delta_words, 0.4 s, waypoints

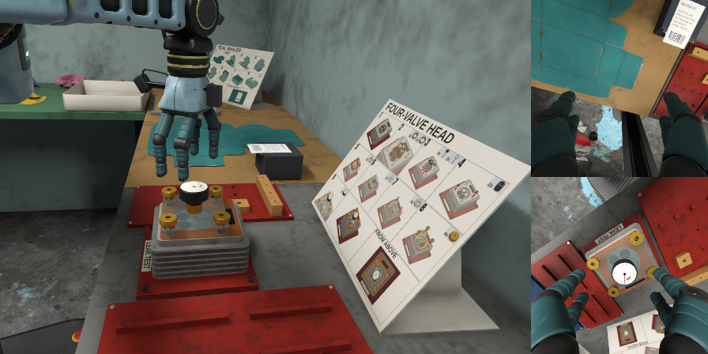R -109 218 579, 0 100 0, 30 0 95, 89, tips 18 -53 131, 19 53 131, -19 53 131, -19 -53 131. L -197 123 1111, 0 100 0, 48 0 -88, 112, tips 19 66 131, 19 -66 131, -19 -66 131, -19 66 131. Base. Camera 1213, 3 38 92, 100 -7 0

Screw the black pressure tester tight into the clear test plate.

R left 15 up 49 near 24 tipaway 0 open 1t500500500i500500500m500500500r500499500 L right 0 B500500500
